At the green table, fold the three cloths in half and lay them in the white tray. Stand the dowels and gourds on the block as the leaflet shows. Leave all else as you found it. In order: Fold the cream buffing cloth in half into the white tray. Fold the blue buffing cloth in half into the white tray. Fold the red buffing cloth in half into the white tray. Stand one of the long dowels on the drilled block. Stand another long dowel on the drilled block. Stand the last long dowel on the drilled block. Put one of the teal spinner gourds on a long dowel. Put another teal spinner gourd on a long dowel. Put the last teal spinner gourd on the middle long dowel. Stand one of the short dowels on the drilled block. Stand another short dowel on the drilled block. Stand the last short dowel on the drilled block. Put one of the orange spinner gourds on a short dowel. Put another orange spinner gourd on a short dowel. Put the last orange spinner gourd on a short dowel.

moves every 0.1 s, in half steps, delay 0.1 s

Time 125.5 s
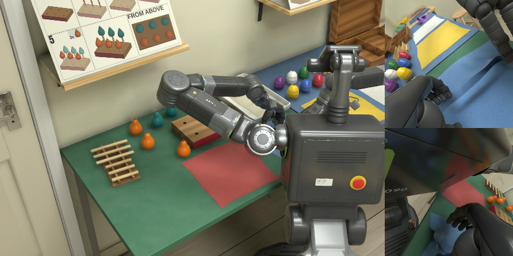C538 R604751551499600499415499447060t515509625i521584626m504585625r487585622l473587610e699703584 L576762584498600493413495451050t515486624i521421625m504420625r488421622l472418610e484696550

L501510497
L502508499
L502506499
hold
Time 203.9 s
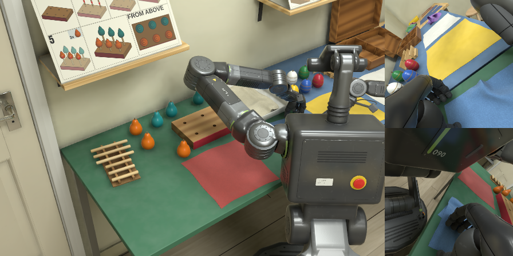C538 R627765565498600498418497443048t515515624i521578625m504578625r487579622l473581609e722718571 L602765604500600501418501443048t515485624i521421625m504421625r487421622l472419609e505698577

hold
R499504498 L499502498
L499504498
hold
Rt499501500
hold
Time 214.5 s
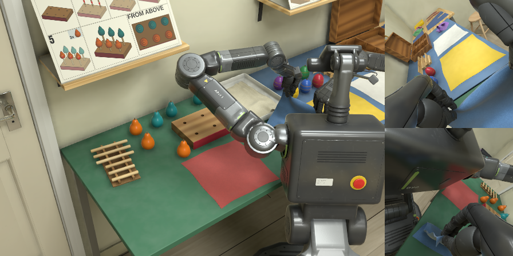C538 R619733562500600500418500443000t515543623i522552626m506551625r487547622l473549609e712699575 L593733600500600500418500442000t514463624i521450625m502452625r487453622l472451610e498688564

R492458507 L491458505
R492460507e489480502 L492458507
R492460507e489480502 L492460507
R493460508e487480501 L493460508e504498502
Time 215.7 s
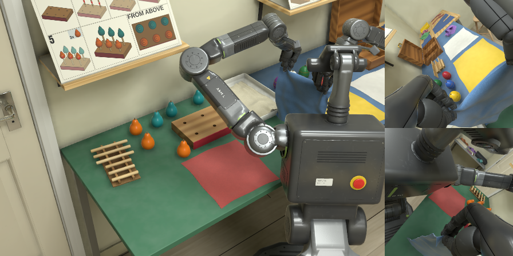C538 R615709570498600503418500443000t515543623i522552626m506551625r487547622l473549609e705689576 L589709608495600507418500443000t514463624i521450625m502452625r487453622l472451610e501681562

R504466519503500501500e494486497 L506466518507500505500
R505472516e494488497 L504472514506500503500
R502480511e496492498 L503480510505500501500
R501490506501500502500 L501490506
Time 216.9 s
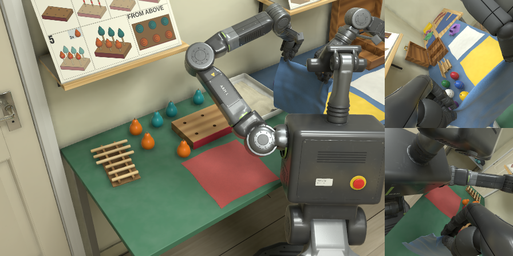C538 R615702575497600504418500443000t515543623i522552626m506551625r487547622l473549609e703686575 L590702612491599512418500443000t514463624i521450625m502452625r487453622l472451610e505676563

hold
hold
hold
hold
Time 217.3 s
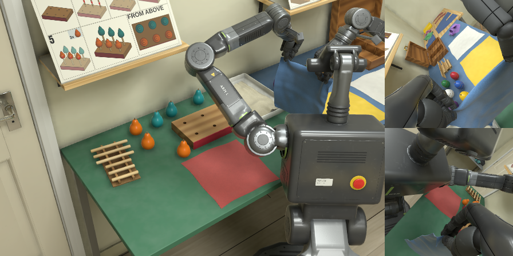C538 R615702575497600504418500443000t515543623i522552626m506551625r487547622l473549609e703686575 L590702612491599512418500443000t514463624i521450625m502452625r487453622l472451610e505676563

hold
hold
hold
hold
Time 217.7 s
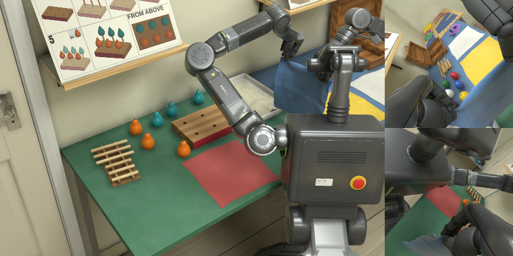C538 R615702575497600504418500443000t515543623i522552626m506551625r487547622l473549609e703686575 L590702612491599512418500443000t514463624i521450625m502452625r487453622l472451610e505676563

hold
hold
hold
hold
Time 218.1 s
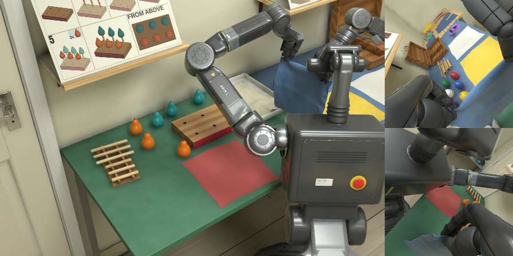C538 R615702575497600504418500443000t515543623i522552626m506551625r487547622l473549609e703686575 L590702612491599512418500443000t514463624i521450625m502452625r487453622l472451610e505676563

hold
hold
hold
hold
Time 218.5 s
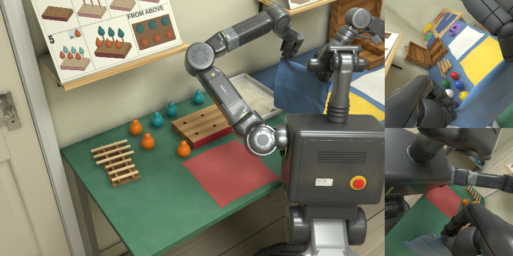C538 R615702575497600504418500443000t515543623i522552626m506551625r487547622l473549609e703686575 L590702612491599512418500443000t514463624i521450625m502452625r487453622l472451610e505676563

hold
L499498498
R496498500 L496498500 B499498500
R489498504 L489498504 B497495500
R485498506 L485498506 B496492500
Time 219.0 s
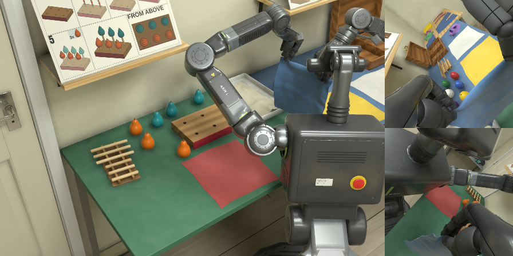C538 R615702575497600504418500443000t515543623i522552626m506551625r487547622l473549609e703686575 L589702613491599512418500443000t514463624i521450625m502452625r487453622l472451610e505677563

R483498507 L482496508 B495490500
R482498508 L480498509 B495489500
R482498508 L482498508 B495490500
R487498505 L487498505 B496493500
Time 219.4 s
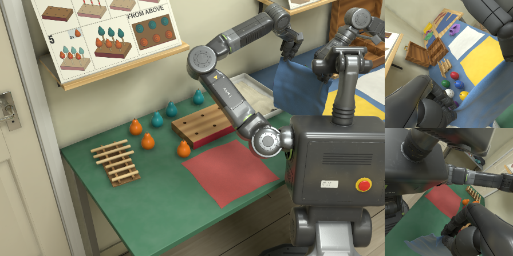C538 R615702575497600504418500443000t515543623i522552626m506551625r487547622l473549609e703686575 L590702612491599512418500443000t514463624i521450625m502452625r487453622l472451610e507678560

R492500502 L492498502
hold
R497498499
hold
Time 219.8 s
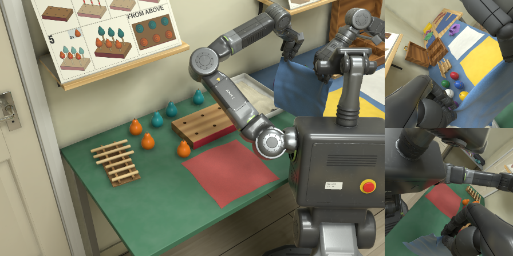C538 R615702575497600504418500443000t515543623i522552626m506551625r487547622l473549609e703686575 L590702612491599512418500443000t514463624i521450625m502452625r487453622l472451610e508679558

hold
hold
hold
hold
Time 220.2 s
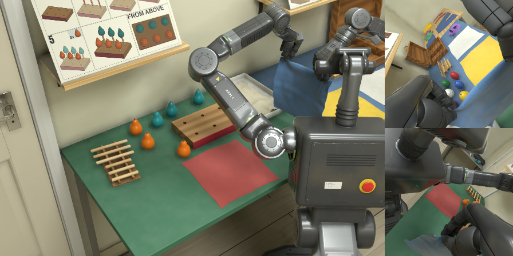C538 R615702575497600504418500443000t515543623i522552626m506551625r487547622l473549609e703686575 L589702612491599512418500443000t514463624i521450625m502452625r487453622l472451610e508679558

hold
hold
hold
Le500518516
Le502534531
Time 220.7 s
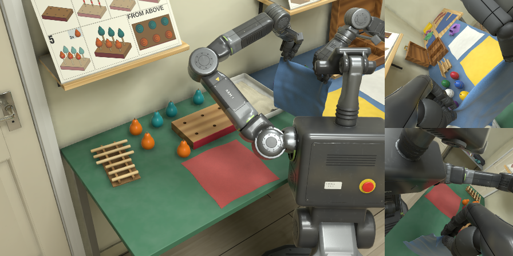C538 R615702575497600504418500443000t515543623i522552626m506551625r487547622l473549609e703686575 L589702612491599512418500443000t514463624i521450625m502452625r487453622l472451610e508679558

Le503544537
Le504542535
Le508540534
Le512542537
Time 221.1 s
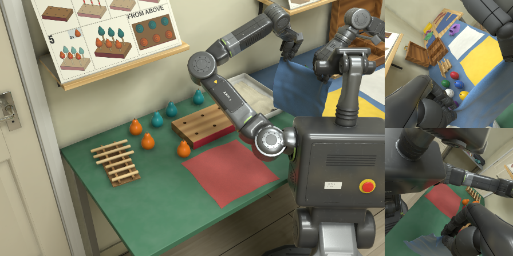C538 R615702575497600504418500443000t515543623i522552626m506551625r487547622l473549609e703686575 L589703612491599512418500443000t514463624i521450625m502452625r487453622l472451610e508686565

Le516546539
Le519542537
hold
Le507514512
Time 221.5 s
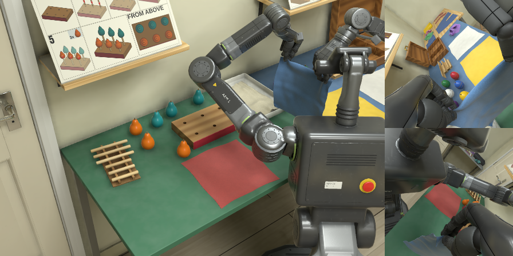C538 R615702575497600504418500443000t515543623i522552626m506551625r487547622l473549609e703685574 L589702612492599512418500443000t514463624i521450625m502452625r487453622l472451610e511695572

hold
hold
hold
hold
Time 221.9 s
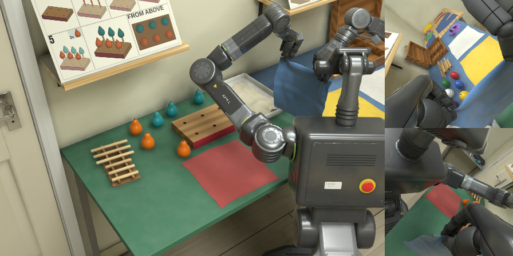C538 R615702575497600504418500443000t515543623i522552626m506551625r487547622l473549609e703686575 L589702612491599512418500443000t514463624i521450625m502452625r487453622l472451610e512697573

hold
hold
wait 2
R497498506 L497498506
R493498516503500501500 L492498514501500502500e497496495
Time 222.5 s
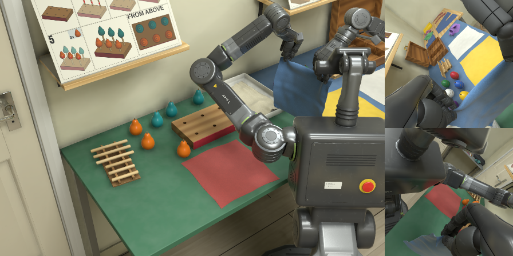C538 R615702575497600504418500443000t515543623i522552626m506551625r487547622l473549609e703686575 L589702612491599512418500443000t514463624i521450625m502452625r487453622l472451610e512697573

R487500526504500502500 L487498526503500501500e494488490
R485498530505500504500 L484498532504500502500e492484486
R482498533505500504500 L482498533504500502500e493486488
R482498533505500504500 L481498534504500502500e496484489
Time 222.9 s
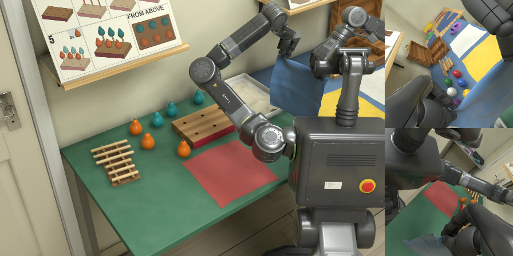C538 R613702580496600506418500443000t515543623i522552626m506551625r487547622l473549609e700686576 L587702617490599513418500443000t514463624i521450625m502452625r487453622l472451610e511695571

R482500533506500503500 L481498534504500502500e497486490
R482502533 L482500533504500502500e500492496
R482498533505500504500 L482498533504500502500e501502502
R482500533505500504500 L481498534504500502500
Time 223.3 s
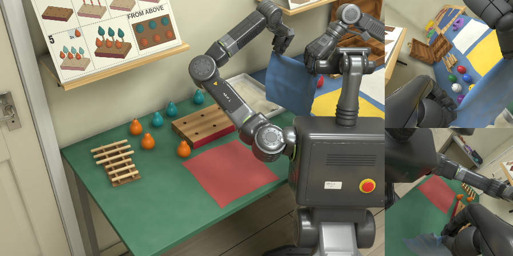C538 R608702587494599509418500443000t515543623i522552626m506551625r487547622l473549609e696686578 L583703625489598515418499443000t514463624i521450625m502452625r487453622l472451610e510692569

R482498533506500503500 L482498533504500502500
R482500533506500503500 L482500533504500502500
R481498532505500504500 L480500533504500502500
R481498532505500504500 L480498533504500502500
